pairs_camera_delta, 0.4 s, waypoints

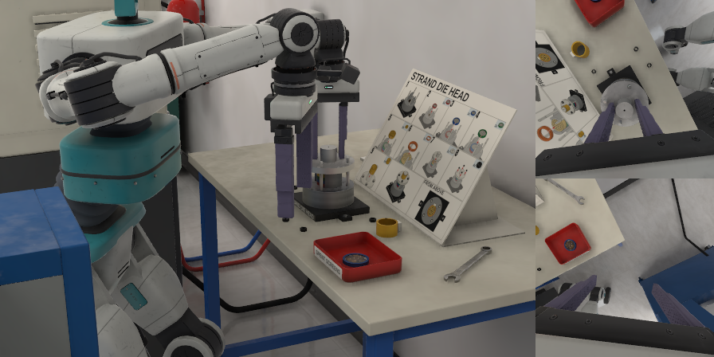R 44 25 1411, 2 95 32, -24 32 -92, 128. L 132 -57 1947, 2 94 33, -100 1 3, 46. Base. Camera 706, -2 -95 -32

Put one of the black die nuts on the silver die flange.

R: position x=+0 y=+0 z=+0 | L: position x=-5 y=-33 z=-16 rotation rx=-0.1 ry=-5.0 rz=-1.8 | base forward=+0 left=+0 turn_left=+0.0
